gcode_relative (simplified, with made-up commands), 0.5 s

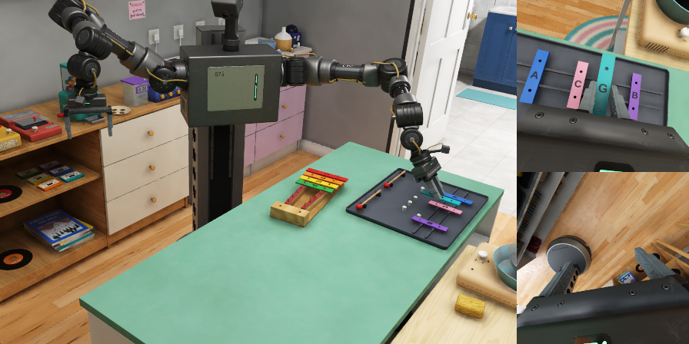R 350 -527 1027, 0 0 -100, 0 -100 0, 110. L 684 553 860, 51 35 -79, 58 -82 0, 24. Base. Camera 1994 -528 1688, -85 29 -44, 30 95 5

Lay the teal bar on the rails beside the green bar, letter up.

T2 G91 G1 X-50.2 Y-98.3 Z16.4 A-0.1 B0.3 C2.1 S0.0
